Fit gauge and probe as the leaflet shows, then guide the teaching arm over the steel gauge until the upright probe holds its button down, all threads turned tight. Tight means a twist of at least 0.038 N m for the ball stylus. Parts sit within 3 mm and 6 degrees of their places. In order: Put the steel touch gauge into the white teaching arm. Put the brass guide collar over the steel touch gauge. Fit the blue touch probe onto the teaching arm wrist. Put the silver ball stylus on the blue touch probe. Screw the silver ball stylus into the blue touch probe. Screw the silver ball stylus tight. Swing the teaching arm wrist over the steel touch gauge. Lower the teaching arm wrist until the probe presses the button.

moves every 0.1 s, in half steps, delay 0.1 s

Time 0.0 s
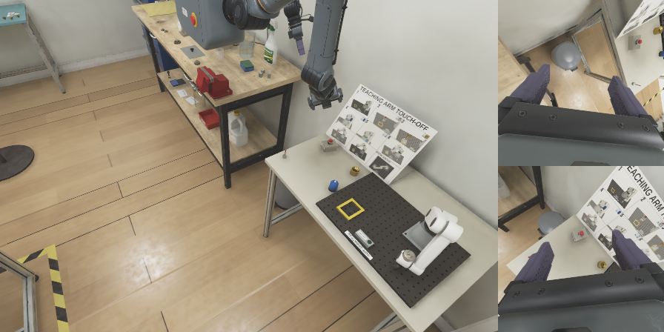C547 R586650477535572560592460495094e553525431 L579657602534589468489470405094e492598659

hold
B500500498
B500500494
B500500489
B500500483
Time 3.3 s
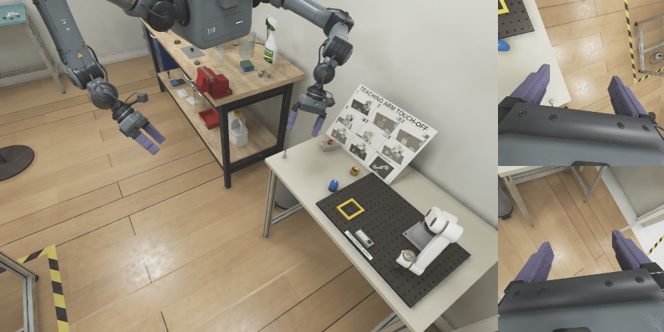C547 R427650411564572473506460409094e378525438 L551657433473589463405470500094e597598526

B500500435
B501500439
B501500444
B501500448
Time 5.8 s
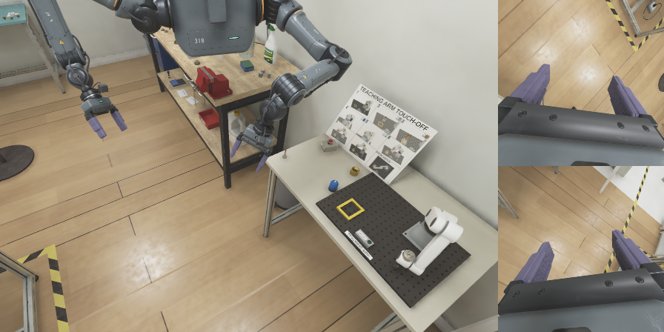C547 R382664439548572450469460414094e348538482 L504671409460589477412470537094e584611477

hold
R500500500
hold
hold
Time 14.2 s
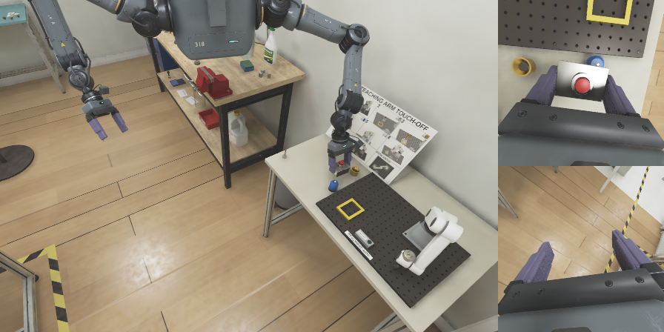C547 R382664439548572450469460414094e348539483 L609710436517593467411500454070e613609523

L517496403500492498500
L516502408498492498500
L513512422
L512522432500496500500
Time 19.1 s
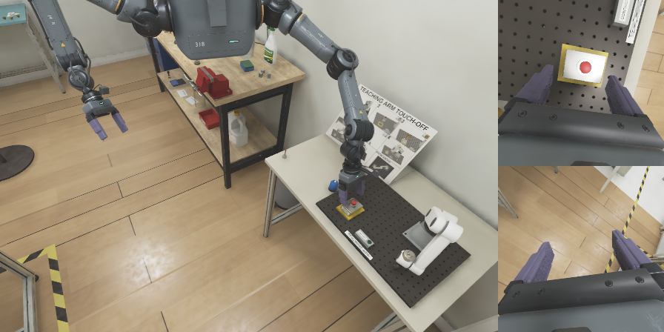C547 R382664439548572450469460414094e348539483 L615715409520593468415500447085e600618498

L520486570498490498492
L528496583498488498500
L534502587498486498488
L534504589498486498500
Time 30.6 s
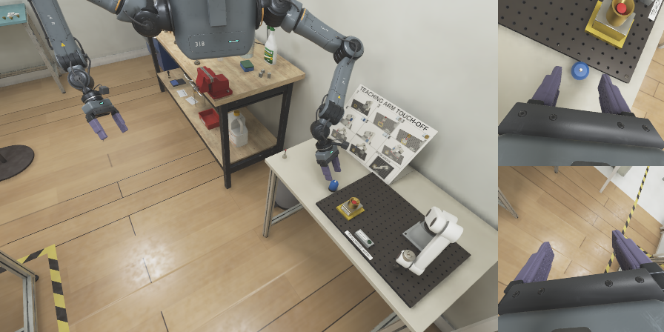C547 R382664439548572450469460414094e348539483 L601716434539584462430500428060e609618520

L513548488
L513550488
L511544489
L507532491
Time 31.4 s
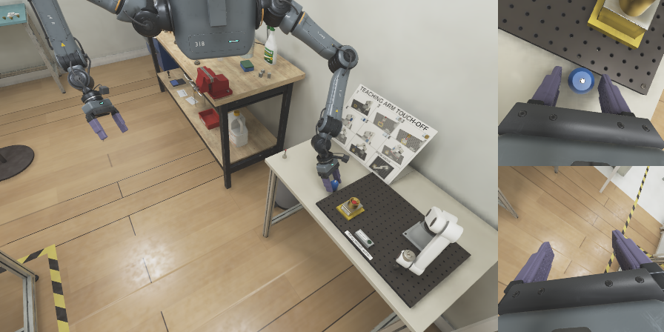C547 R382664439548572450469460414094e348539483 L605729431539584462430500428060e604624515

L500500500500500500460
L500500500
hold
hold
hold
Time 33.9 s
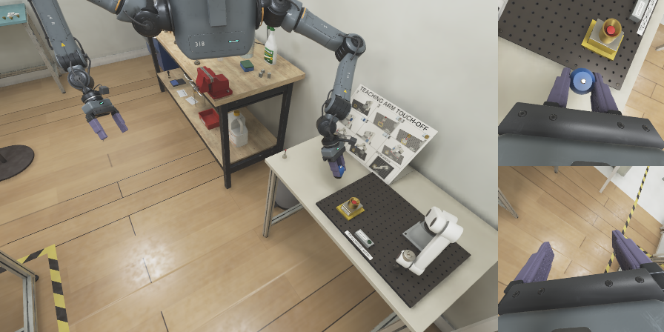C547 R380664439547572449467460414094e346539484 L603705428538584462429500429035e610614517

B518489460
B523485449
B527482440
B529480433
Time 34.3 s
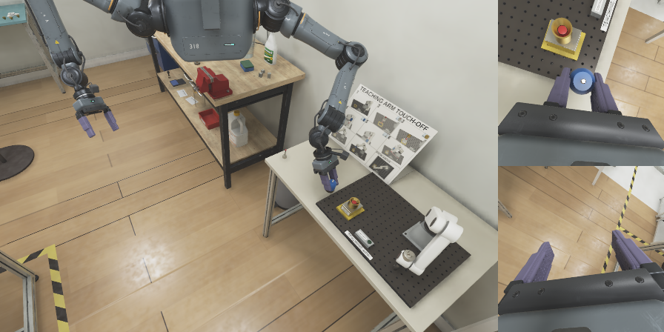C547 R366664442540572443457460419094e336539492 L585705403533584457421500439035e602614485

B530479429
B531479429
B530479431
B528481435
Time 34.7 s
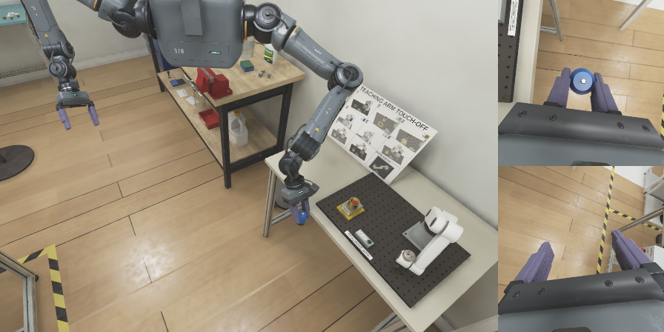C547 R341664452527572436440460430094e324539507 L547705366523584451409500458035e581615442

B525483443
B520486453
B515490465
B510494478
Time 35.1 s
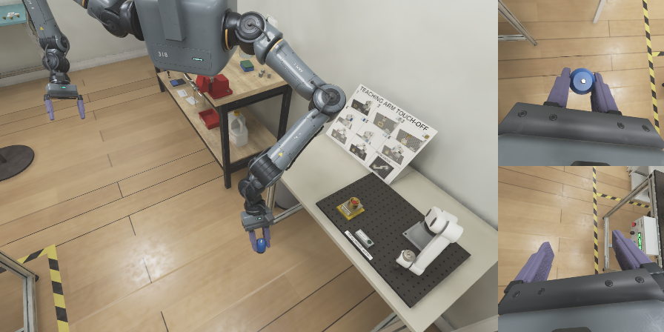C547 R325664463516572432430460441094e317539520 L513705344515584448404500473035e562615416

B504498491
L504498500500502500500
hold
L500500500
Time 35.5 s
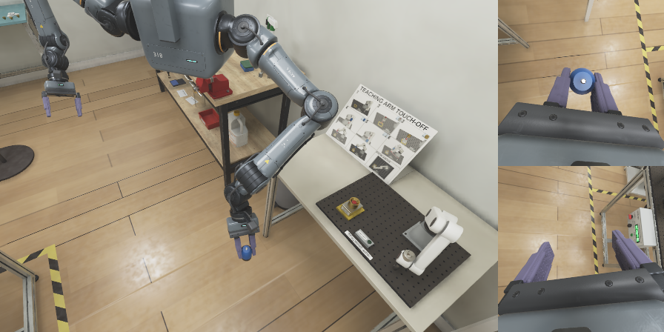C547 R323664465514572432428460443094e317539521 L508705341513584447403500476035e560614414

hold
hold
hold
hold
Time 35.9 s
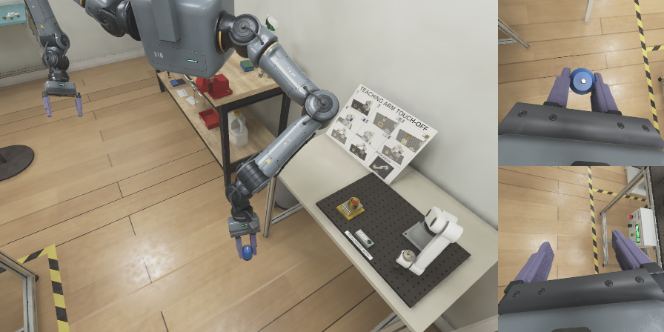C547 R323664465514572432428460443094e317539521 L508705341513584447403500477035e560614414

L500498498
L497494492
L494490485
L491486477e489508495
L491480471e487514495
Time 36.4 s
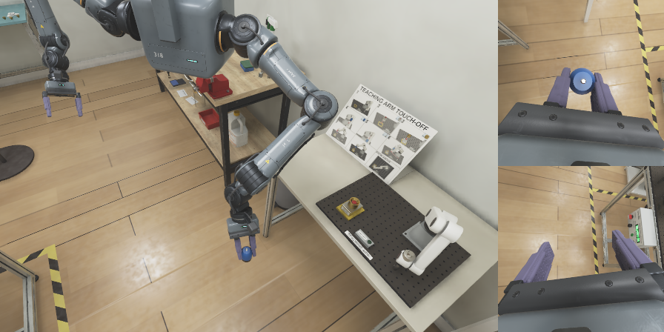C547 R323664465514572432428460443094e317539521 L507703338513584447403500477035e558615413

L490476465e483514492
L489470457e481514490
L491468453e475516489
L494464448500498500500e473518489
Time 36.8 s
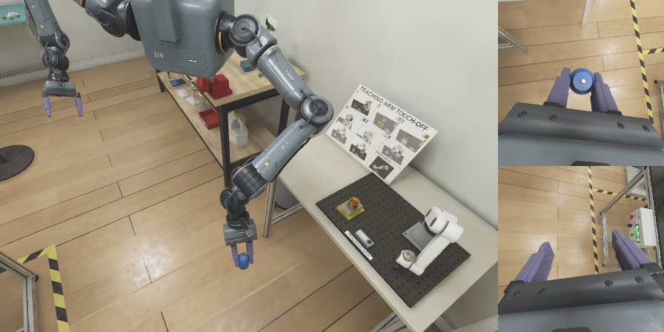C547 R323664465514572432428460443094e317539521 L504697329513584447403500476035e554618411

L498460446498496500500e471520489
L504456443498494500500e468520487
L512454442500494500500e466520488
L522454441500492498500e464520488
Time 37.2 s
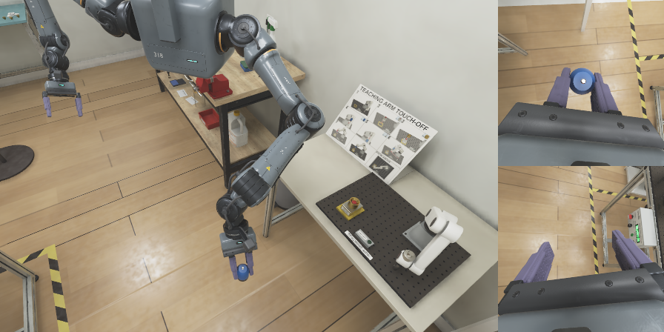C547 R323664465514572432428460443094e317539521 L505688316515584448404500473035e547623408

L534456444500490498500e467520492
L546458446498486500500e471518493
L565462450498484500500e475516497
L588470456500480500500e482516502
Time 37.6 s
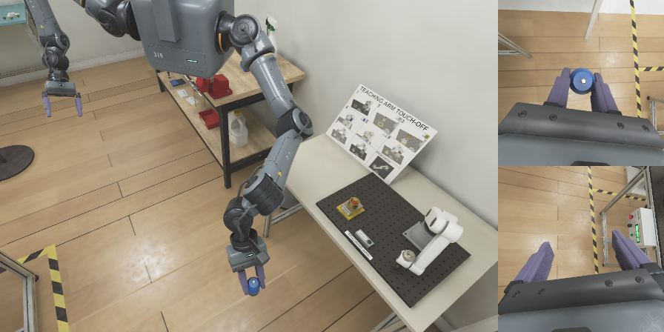C547 R323664465514572432428460443094e317539521 L516679304520584450407500463035e540627407

L615482465498476500500e495518509
L643492482498472498500e512520519
L671498503498470498500e527518529
L684500522498470498500e536516536
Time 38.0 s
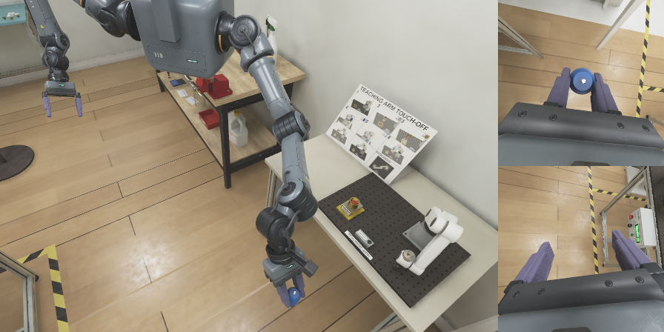C547 R322664465514572432428460443094e317539521 L546677300529584455416499445035e542630410

L688506539498470498500e541516540
L679512554498470498500e541518544
L669516567500472498500e537520546
L653520573500474496500e534520549
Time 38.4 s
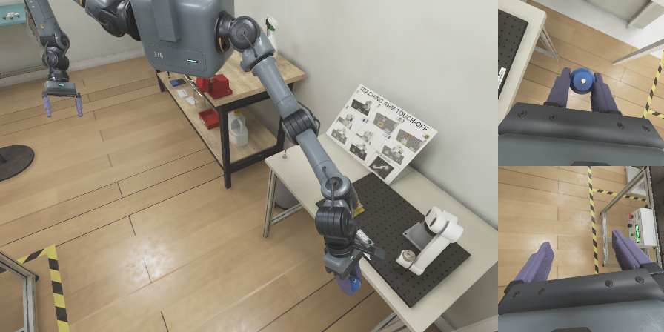C547 R323664465514572432428460443094e317539521 L586680312538585463430499428035e550634419

L636522577498476496500e530520549
L617522577498478498500e524518548
L601520577500480498500e519516542
L586518571500484498500e516516538
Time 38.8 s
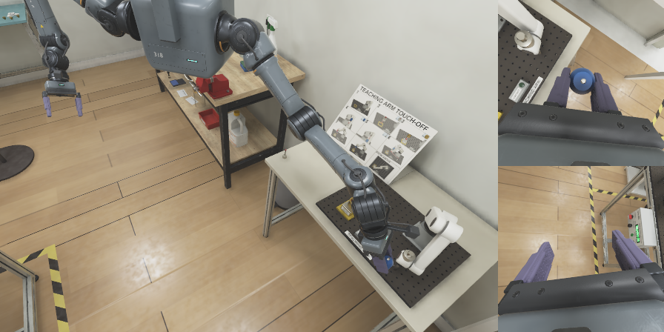C547 R323664465514572432428460443094e317539521 L612686329544584469443500418035e555639429

L572516564500486498500e512516535
L559514558500488498500e510514531
L548512547500492498500e507510525
L536510536500494498500e504508520
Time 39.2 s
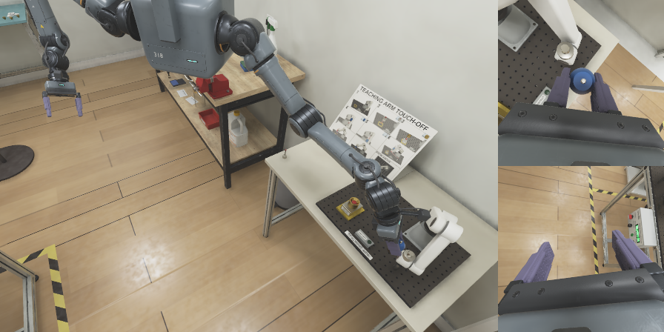C547 R323664465514572432428460443094e317539521 L626689342547584473451500413035e557642436

L523506526500494498500e502506514
L512502515
hold
hold
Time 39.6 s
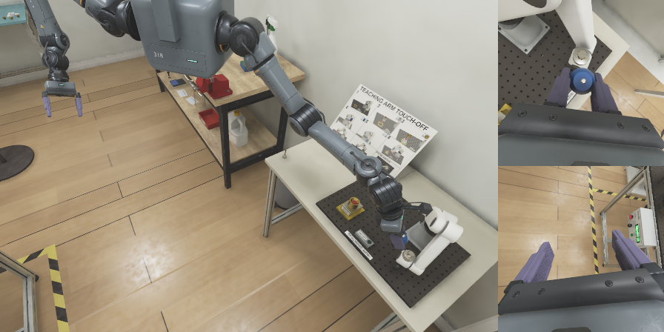C547 R323664465514572432428460443094e317539521 L629691346548584474453500412035e558642438

hold
L508500495
L517500492
L528500483
L538502478
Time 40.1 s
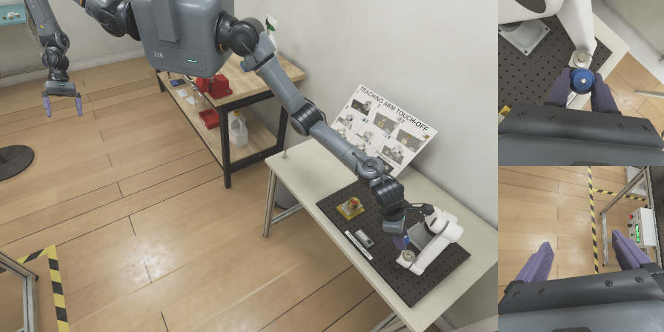C547 R323664465514572432428460443094e317539521 L633691344548584475453500412035e559639435

L542504477
L538506480
L525510487
L509514495
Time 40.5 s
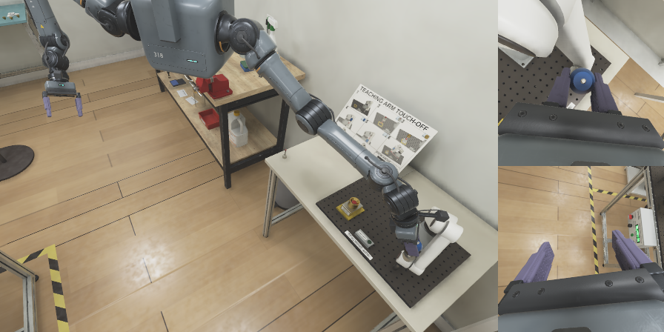C547 R323664465514572432428460443094e317539521 L641692340548584475453500412035e561628425

L500518500
L498518502
L496516502
L494520503
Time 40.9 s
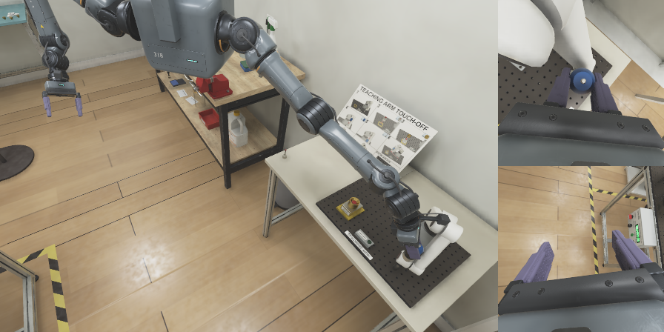C547 R323664465514572432428460443094e317539521 L641695340548584474453500412035e561628424

L492524503500500502500
L491526505
L491528505
L491528505
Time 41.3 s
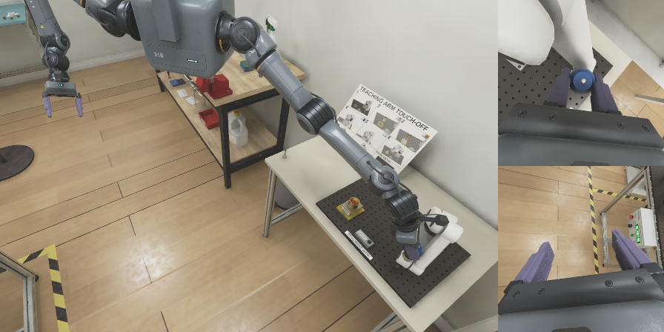C547 R323664465514572432428460443094e317539521 L641697340549583474453500412035e560628424

hold
hold
L492516503
L494508503
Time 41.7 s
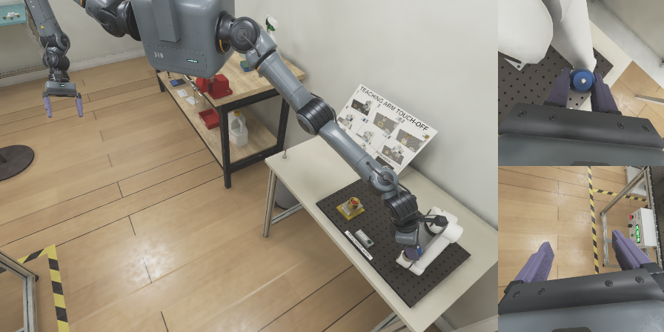C547 R323664465514572432428460443094e317539521 L641697340549583474453500412035e560627423

L496502500
L500496500
L500494498
hold
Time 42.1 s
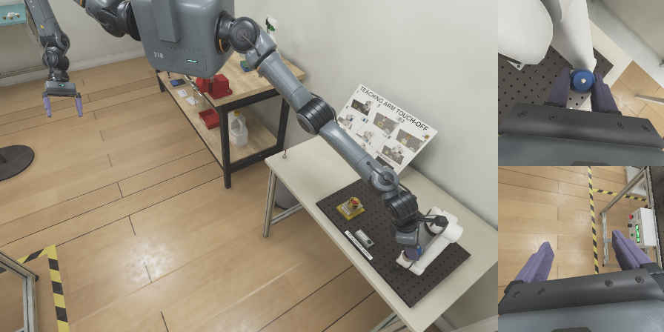C547 R322664465514572432428460443094e317539521 L641697340548584474453500412035e561626422

hold
L492496497500502500500
L483496496500506500500
L471494495500512502500
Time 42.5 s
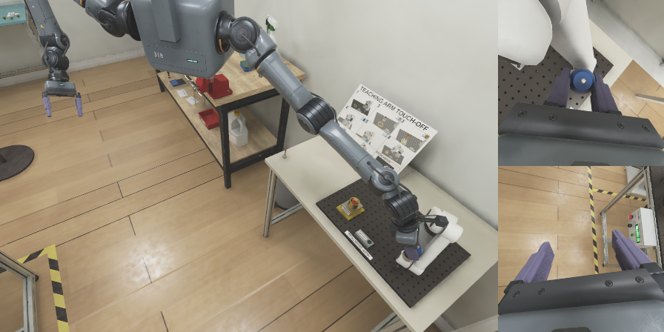C547 R323664465514572432428460443094e317539521 L641697341548584474452501412035e561628424

L461492496498516502500e497544541
L454490503498520502500e494552553
L451490510498522504500
L452490518498524504500
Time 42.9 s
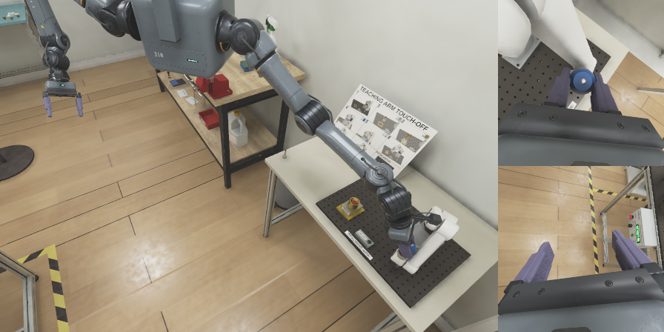C547 R323664465514572432428460443094e317539521 L634695342546583469442502418035e560638435

L448488522498526504500
L449488528498526504500
L451488532498526504500
L455490533498526504500
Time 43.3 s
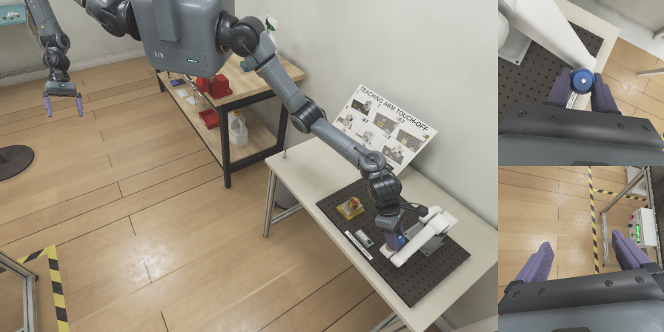C547 R323664465514572432428460443094e317539521 L625692348539584461428501430035e559646447

L462490535500524504500e479530531
L470494534500520504500e480524522
L475496529498518504500e484516518
L480498520498512504500
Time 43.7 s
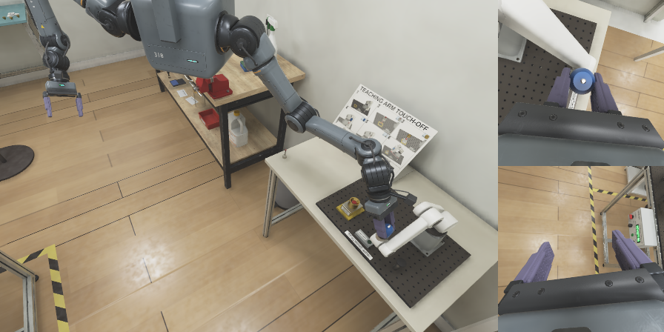C547 R323664465514572432428460443094e317539521 L620690356532584455418501443035e555651453

L485500514500508502500
L493500507
L498500504
hold
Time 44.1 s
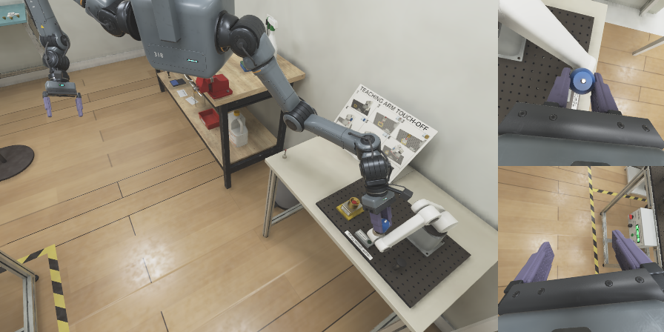C547 R323664465514572432428460443094e317539521 L619690358530583454415501447035e555651454

hold
hold
L498502502500502502515
hold
hold
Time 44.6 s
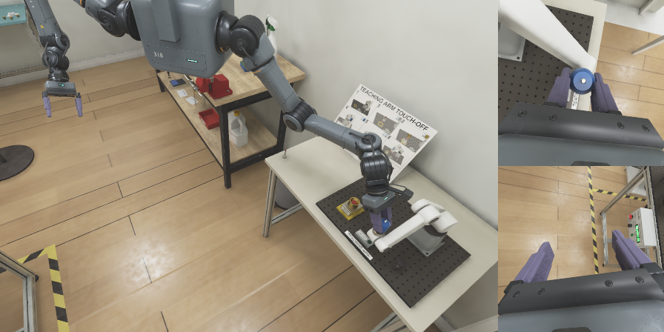C547 R323664465514572432428460443094e317539521 L619690358529584454415500447035e555651454

hold
hold
hold
hold
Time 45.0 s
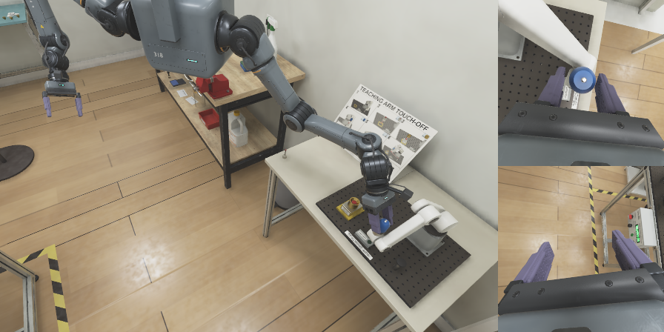C547 R323664465514572432428460443094e317539521 L619691359529584454415500447050e555651454

hold
L498496502
L497494506
L491488513
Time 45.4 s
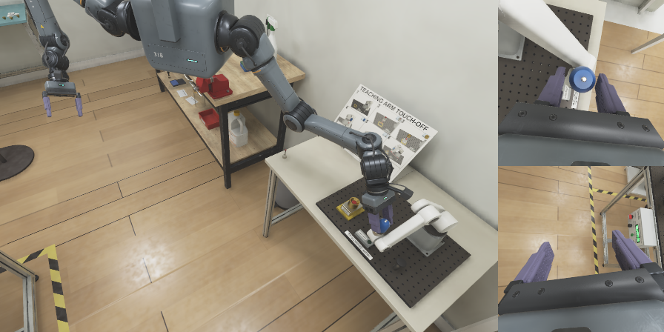C547 R323664465514572432428460443094e317539521 L619690359529584454415500447050e555651454

L486480520
L485476524
L483476526
L484478522
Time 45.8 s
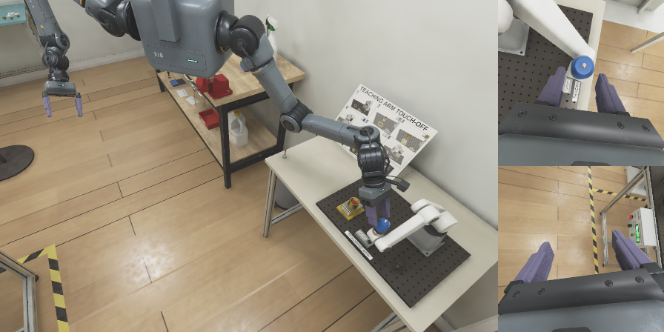C547 R323664465514572432428460443094e317539521 L615685365529584454415500447050e552654456

L492486515e485510492
L497492506e489506493
L498498502
hold
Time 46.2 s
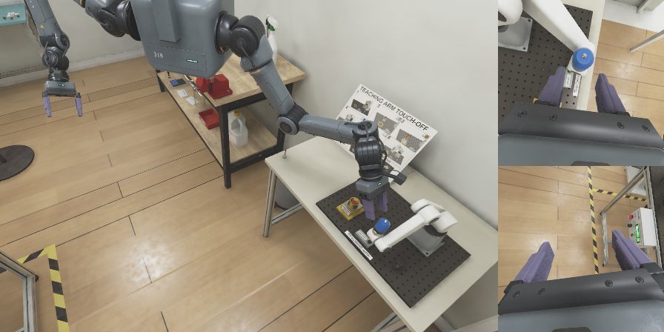C547 R322664465514572432428460443094e317539521 L614683367529584454415500447050e550655455

hold
hold
B497497500
B490489500
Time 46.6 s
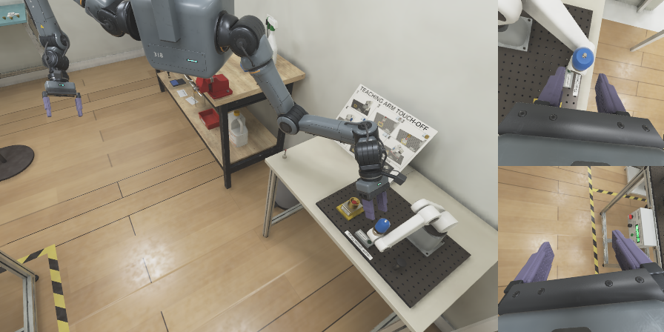C547 R322664465514572432428460443094e316539521 L614682367529584454415500447050e549655456

B480478500
B472467500
B466461500
B464459500
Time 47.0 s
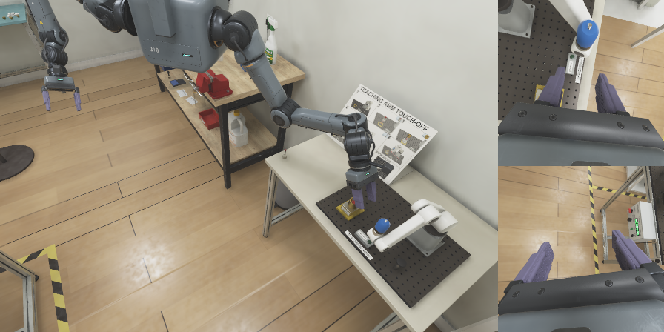C547 R313664481514572432428460443094e307539536 L604683382528584454415500447050e540655470

B465460500
B470465500
B477474500
B486485500
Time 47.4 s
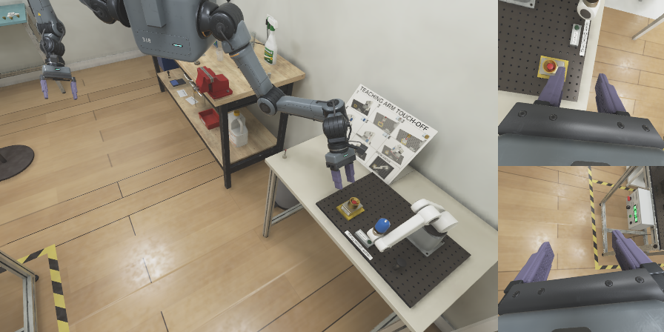C547 R302664499514572432428460443094e297539554 L593683400528584454415500447050e530655488

hold
hold
hold
hold
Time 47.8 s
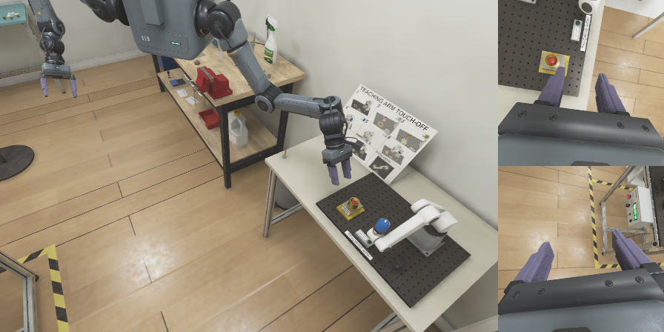C547 R302664499514572432428460443094e296539555 L593682401529584454415500447050e529655490

hold
hold
hold
L497502508500496502500
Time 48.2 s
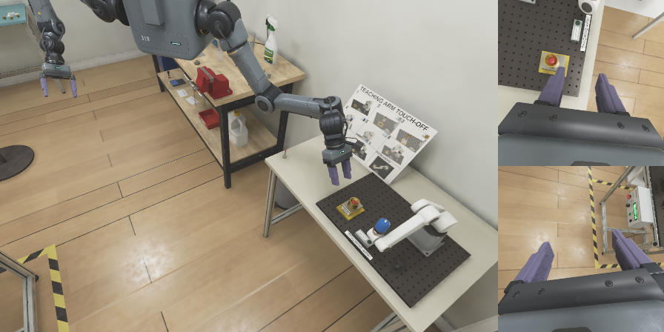C547 R302664500514572432428460443094e296539555 L593683401529584454415500447050e529655490

L490506521500490504500
L477518547503478510500
L468532574506466515500
L461538585506460517500e412538490
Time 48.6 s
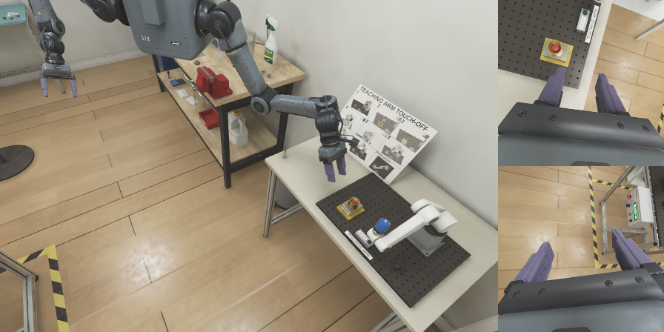C547 R302664500514572432428460443094e296539555 L589686411529587460425495434050e521660491

L460538587508458517497e395536476
L457538585508458519500e397528479
L460538587508458519500e413520492
L460538587508458519500
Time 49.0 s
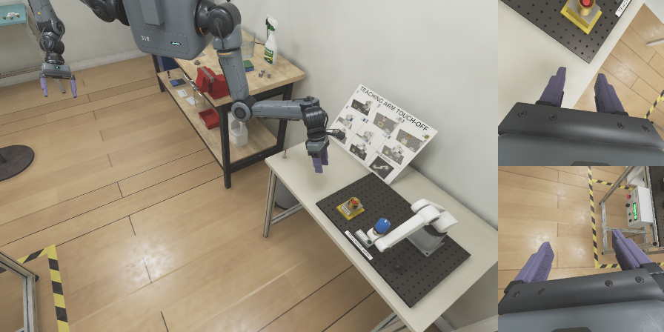C547 R302664500514572432428460443094e296539555 L578696433527593475454490412047e499666487

L460538587508458519500
L458536587506458517500
L458536587506458517500
L458538587508458519500
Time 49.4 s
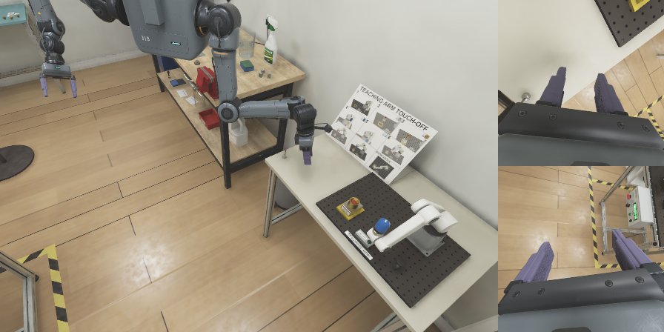C547 R302664500514572432428460443094e296539555 L570703450520597485482489402047e485668488

L457536585508458519497
L457534583508458519500
L457534583506460517500
L459534579506462517500
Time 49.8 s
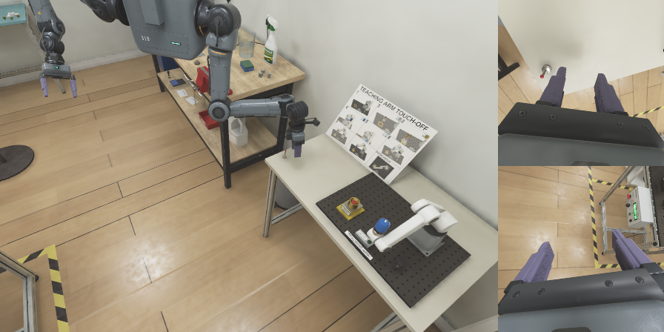C547 R302664500514572432428460443094e296539555 L560711469509599495515494401044e474668490

L462530573506464515500
L474522551505474511500
L483514532505486508500
L494506515502494504500
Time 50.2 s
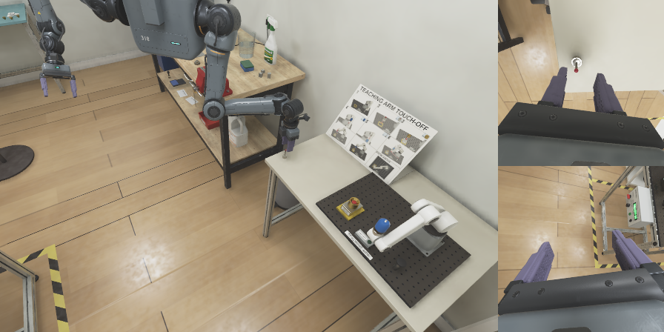C547 R302664500514572432428460443094e296539555 L554716481500600500535500406044e470667491

hold
hold
hold
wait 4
L500506500
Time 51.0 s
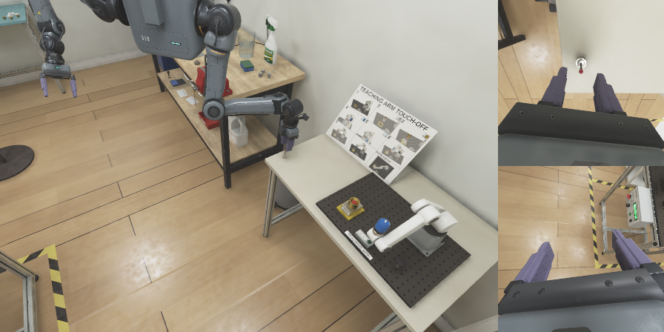C547 R302664500514572432428460443094e296539555 L554716481500600500535500406044e470667491

L500516498
L500530500
L500540500
L500548500500498500500
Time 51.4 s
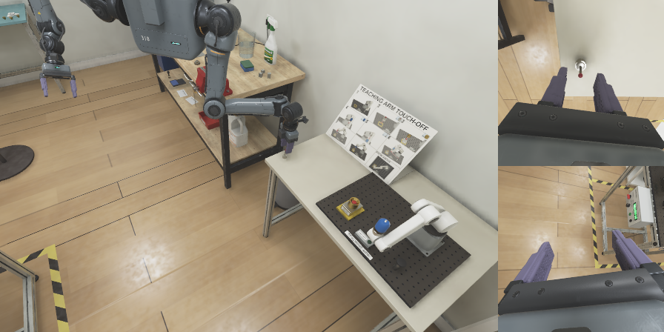C547 R302664500514572432428460443094e296539555 L554722481500600500535500406044e471668497

L500550498
L500544500
L500534500
L500522500
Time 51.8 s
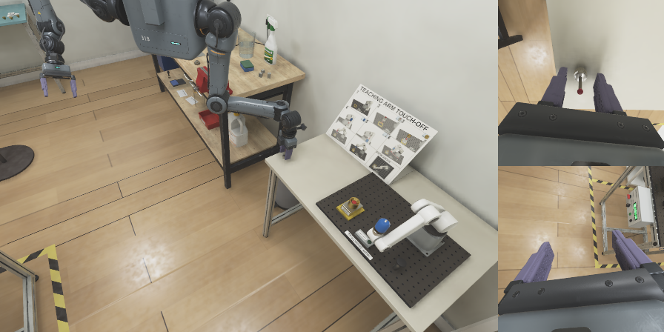C547 R302664500514572432428460443094e296539555 L554732481500600500536500407044e474669507

L500514500
hold
hold
L500500500500500500464
hold
